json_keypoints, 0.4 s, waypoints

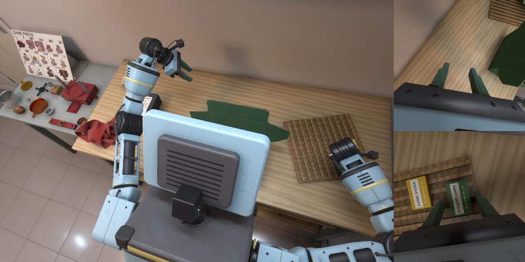R 517 -486 39, 15 -38 -91, -93 -36 -1, 70. L 691 214 251, 19 -52 -83, -94 -34 0, 46. Base. Camera 68 -144 1034, 41 27 -87, 30 -94 -15
{"right": {"points": [499.0, -440.9, 149.0, 559.2, -469.6, 39.5, 475.1, -502.4, 39.1]}, "left": {"points": [668.5, 276.7, 351.1, 659.9, 203.3, 251.0, 721.9, 225.6, 251.1]}, "base": [0.0, 0.0, 0.000]}

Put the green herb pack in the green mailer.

{"right": {"points": [499.9, -443.7, 141.8, 560.3, -472.4, 32.4, 476.2, -505.3, 31.9]}}
